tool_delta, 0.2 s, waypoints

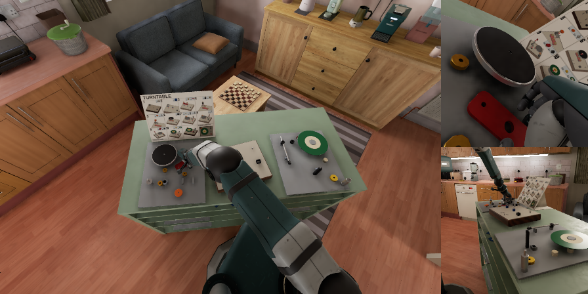R -196 924 478, 1 100 0, -60 1 80, 30, tips 16 16 107, 16 79 107, 6 44 74. Base. Head 32 58. Camera 942, 0 85 53, 100 0 0

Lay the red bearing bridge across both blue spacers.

R499500512501500501501t501499500i500500500m500500500 B500500500 E501500
